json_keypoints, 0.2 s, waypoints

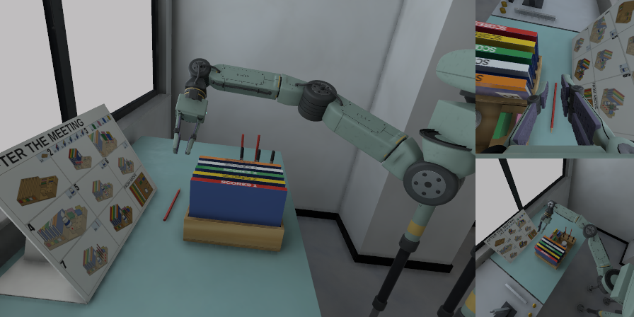R 866 -71 969, 4 71 -70, 99 9 14, 22. Base. Camera 707 630 1269, 1 -91 -41, -99 -5 10
{"arm": {"points": [861.7, -156.3, 1052.9, 845.6, -72.8, 965.7, 886.7, -69.1, 971.6]}, "base": [0.0, 0.0, 0.000]}

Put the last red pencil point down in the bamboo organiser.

{"arm": {"points": [888.6, -97.1, 1002.4, 867.5, -58.5, 888.9, 909.1, -56.4, 889.5]}, "base": [0.0, -0.2, 0.000]}
